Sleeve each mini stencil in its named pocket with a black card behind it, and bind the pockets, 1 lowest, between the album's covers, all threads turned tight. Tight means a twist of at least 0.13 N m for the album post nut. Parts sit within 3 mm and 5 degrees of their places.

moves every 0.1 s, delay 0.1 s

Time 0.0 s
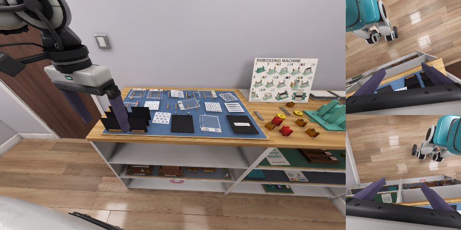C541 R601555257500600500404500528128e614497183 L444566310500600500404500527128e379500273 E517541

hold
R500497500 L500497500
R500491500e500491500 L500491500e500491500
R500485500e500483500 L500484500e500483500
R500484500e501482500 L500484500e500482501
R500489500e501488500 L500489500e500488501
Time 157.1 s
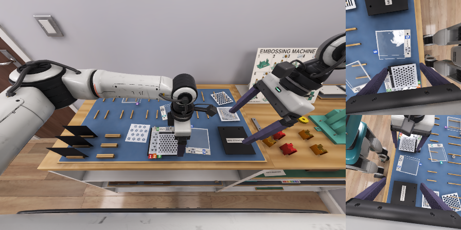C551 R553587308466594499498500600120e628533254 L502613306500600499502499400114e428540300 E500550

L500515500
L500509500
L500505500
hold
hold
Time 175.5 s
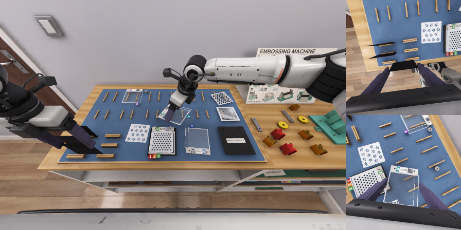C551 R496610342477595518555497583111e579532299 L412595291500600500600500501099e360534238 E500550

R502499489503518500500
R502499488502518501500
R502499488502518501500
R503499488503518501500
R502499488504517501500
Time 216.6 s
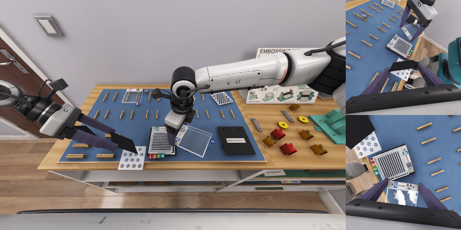C550 R501611314499600506551496586106e575527300 L443595298563577500549460423099e359537235 E500550

R493498506502518501500
R493498506502518501500
R493498505503518502500
R493498506503518502500
R493498505502518502500
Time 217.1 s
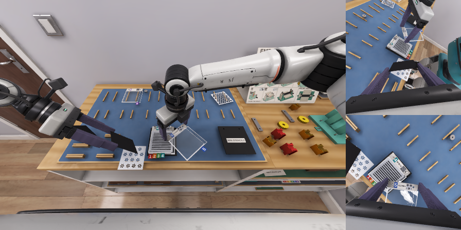C551 R497609317499599510578494563106e571526300 L443595298563577500549460423099e359537235 E500550

R493498506502519502500
R493498506502519502500
R493498506502518502500
R493498505502518503500
R493498505502518503500
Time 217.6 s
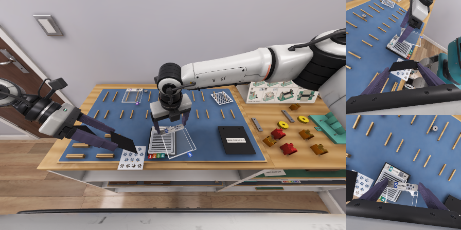C551 R493608320500599514595496531106e567526301 L443595298563577500549460423099e359537235 E500550

R493498505502517503500
R494498505502515502500
R496499503501511502500
R498499502501507501500
R499500501501504501500
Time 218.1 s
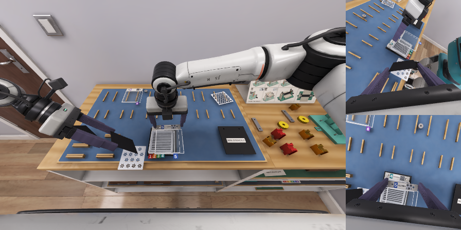C551 R490607322499599517600500505106e564525301 L443595298563577500549460423099e359537235 E500550

R499500501500502500500
hold
hold
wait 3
R497501502
R494503505
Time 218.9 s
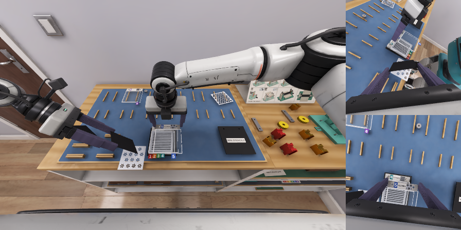C551 R490607323500598517600500501106e563525301 L443595298563577500549460423099e359537235 E500550

R490505508
R487506511
R488507509
R492507506
R496505504
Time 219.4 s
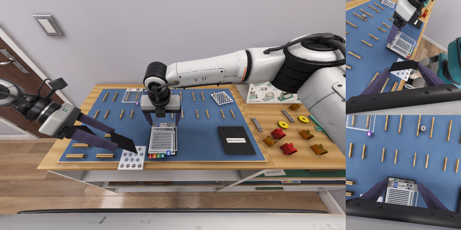C551 R485610327500599517600500501106e557528302 L443595298563577500549460423099e359537235 E500550

R499503501
hold
R500501500
hold
hold
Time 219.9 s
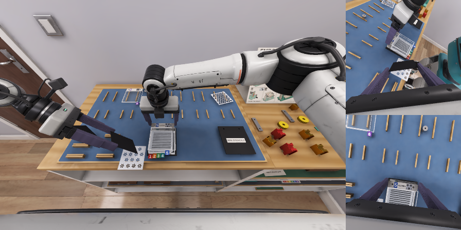C550 R484612328500598517600500501106e556529302 L443595298563577500549460423099e359537235 E500550

hold
R500501499
R500502499
R500505500
R500508500500501500500
R500510500
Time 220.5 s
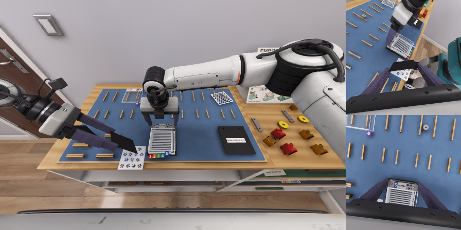C550 R484614328500598517600500501106e556530302 L443595298563577500549460423099e359537235 E500550

R500509500
R500506500
R500504500
hold
R500501500
